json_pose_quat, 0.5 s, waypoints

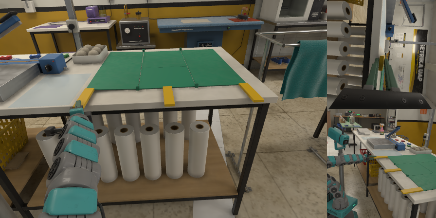R 278 322 874, 45 89 -11, 9 7 99, 15. Camera 27 -354 1244, 62 59 -52, 68 -74 -3
{"arm": {"position": [0.278, 0.322, 0.874], "rotation": [0.138, 0.188, 0.719, 0.654], "gripper": 0.015}}

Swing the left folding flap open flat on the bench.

{"arm": {"position": [0.279, 0.322, 0.866], "rotation": [0.146, 0.182, 0.731, 0.641], "gripper": 0.036}}
